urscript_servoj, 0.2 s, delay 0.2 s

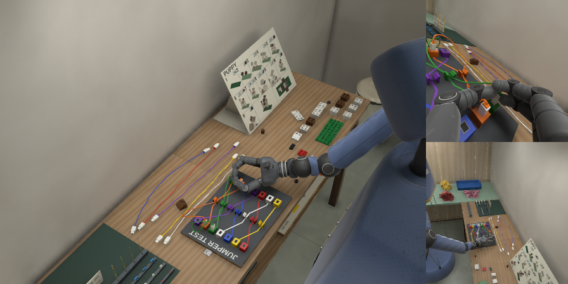R joints 45 63 -103 97 35 7 130, 727 -310 60, 75 61 -23, 65 -66 37, 0, tips 0 -11 159, 15 0 156, -15 15 162. Torso joints 845. Base. Camera -80 654 1445, 49 -52 -69, -73 -68 -1
servoj([0.7792, 1.0995, -1.8033, 1.6958, 0.6118, 0.1307, 2.2646])
rq_move(255)
set_thumb([0.000, -0.011, 0.159])
set_index([0.015, 0.000, 0.156])
set_middle([-0.015, 0.015, 0.162])
set_torso([0.845])
set_base([0.000, 0.000, 0.0000])

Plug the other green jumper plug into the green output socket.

servoj([0.7650, 1.0915, -1.8024, 1.6796, 0.6212, 0.1378, 2.2635])
set_thumb([0.000, 0.008, 0.145])
set_index([0.015, -0.007, 0.152])
set_middle([-0.015, -0.007, 0.150])
